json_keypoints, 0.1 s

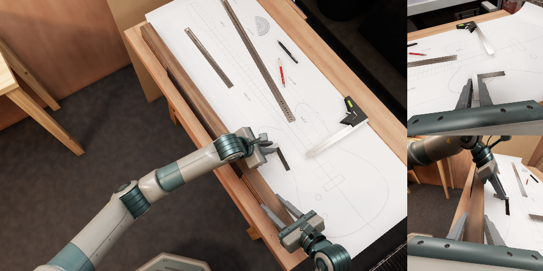R 491 -269 48, 56 56 -61, 71 -71 0, 46. L 691 -244 18, 39 -57 -73, -83 -56 0, 16. Camera 279 -83 1086, 35 7 -93, 21 -98 1
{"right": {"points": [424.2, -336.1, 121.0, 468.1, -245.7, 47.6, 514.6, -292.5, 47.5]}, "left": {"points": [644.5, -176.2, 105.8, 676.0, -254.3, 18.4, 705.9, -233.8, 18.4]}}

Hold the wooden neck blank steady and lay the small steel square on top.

{"right": {"points": [424.1, -336.4, 120.8, 471.5, -249.5, 47.5, 510.9, -289.1, 47.3]}, "left": {"points": [644.0, -168.7, 140.6, 682.3, -242.4, 53.3, 699.0, -231.0, 53.3]}}
